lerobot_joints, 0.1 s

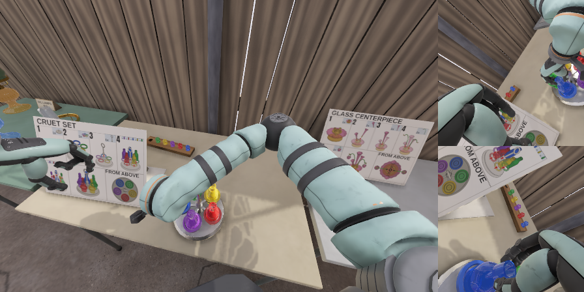R joints 94 29 -84 119 94 -125 155, 413 3 129, 0 -10 -99, 100 -7 1, 17, tips 12 24 104, 21 54 105, 6 54 105. L joints 78 88 -42 131 121 -78 43, 406 184 312, 0 1 -100, -70 72 1, 22, tips 13 -15 104, 13 -63 105, 6 -36 63. Torso joints 223. Base. Head -18 35. Camera 156 -26 572, 69 -26 -68, -31 -95 5
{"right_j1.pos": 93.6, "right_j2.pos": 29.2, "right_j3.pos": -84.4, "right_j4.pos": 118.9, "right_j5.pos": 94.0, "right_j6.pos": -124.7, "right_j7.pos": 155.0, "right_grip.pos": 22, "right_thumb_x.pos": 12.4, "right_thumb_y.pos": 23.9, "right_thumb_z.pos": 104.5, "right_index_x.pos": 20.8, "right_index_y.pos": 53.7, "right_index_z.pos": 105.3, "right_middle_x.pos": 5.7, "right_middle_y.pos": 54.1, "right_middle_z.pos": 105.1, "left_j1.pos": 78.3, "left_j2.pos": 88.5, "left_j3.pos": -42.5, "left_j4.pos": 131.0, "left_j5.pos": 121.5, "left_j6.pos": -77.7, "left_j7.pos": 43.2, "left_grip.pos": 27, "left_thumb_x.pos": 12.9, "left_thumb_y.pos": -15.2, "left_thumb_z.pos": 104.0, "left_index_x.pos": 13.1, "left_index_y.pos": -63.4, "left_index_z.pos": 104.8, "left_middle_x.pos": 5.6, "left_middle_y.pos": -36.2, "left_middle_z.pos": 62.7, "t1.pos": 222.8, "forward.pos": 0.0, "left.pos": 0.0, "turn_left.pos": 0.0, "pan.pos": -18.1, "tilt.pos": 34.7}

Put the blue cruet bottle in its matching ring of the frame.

{"right_j1.pos": 92.2, "right_j2.pos": 28.6, "right_j3.pos": -85.3, "right_j4.pos": 118.4, "right_j5.pos": 91.8, "right_j6.pos": -124.1, "right_j7.pos": 154.8, "right_grip.pos": 3, "right_thumb_x.pos": 14.3, "right_thumb_y.pos": 36.4, "right_thumb_z.pos": 101.0, "right_index_x.pos": 19.4, "right_index_y.pos": 46.9, "right_index_z.pos": 103.3, "right_middle_x.pos": 5.4, "right_middle_y.pos": 49.7, "right_middle_z.pos": 103.8, "left_j1.pos": 78.3, "left_j2.pos": 88.5, "left_j3.pos": -42.5, "left_j4.pos": 131.0, "left_j5.pos": 121.5, "left_j6.pos": -77.7, "left_j7.pos": 43.2, "left_grip.pos": 28, "left_thumb_x.pos": 13.1, "left_thumb_y.pos": -15.3, "left_thumb_z.pos": 104.1, "left_index_x.pos": 13.1, "left_index_y.pos": -63.4, "left_index_z.pos": 104.8, "left_middle_x.pos": 5.6, "left_middle_y.pos": -36.2, "left_middle_z.pos": 62.8, "t1.pos": 222.9, "forward.pos": 0.0, "left.pos": -0.1, "turn_left.pos": 0.0, "pan.pos": -18.1, "tilt.pos": 34.7}
